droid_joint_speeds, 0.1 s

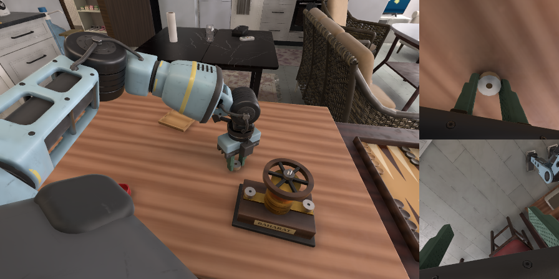R joints 137 35 55 132 63 98 7, 14 -527 1052, 0 0 -100, 0 100 0, 110. L joints 128 41 -116 92 -84 69 119, 552 250 821, 1 0 -100, 94 -35 1, 30. Torso joints 378. Base. Head 40 42. Camera 189 53 1287, 57 47 -67, 64 -77 0

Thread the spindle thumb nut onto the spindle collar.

[0.03, 0.02, -0.04, -0.03, -0.03, 0.03, 0.00, 0.00, 0.55, 0.03, -0.12, 0.17, 0.36, 0.21, -0.01, 1.00, -0.013, 0.000, 0.000, 0.00, 0.00, 0.00]
